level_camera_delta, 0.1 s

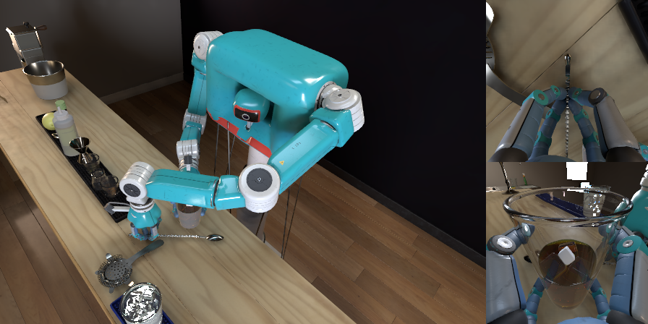R -98 705 602, 14 20 -97, -72 69 4, 101, tips 0 -63 123, 61 0 123, 0 52 123, -50 0 123. L -209 758 539, -1 100 0, -74 -1 68, 8, tips 0 11 124, 10 0 124, 0 -11 124, -11 0 124. Camera 1821, 5 65 75, 100 -8 0

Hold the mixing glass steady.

R500500500500500500485t499509502i487507502m494482499r518506499 L500502501501500500492t500487493i485500490m500517490r517500490
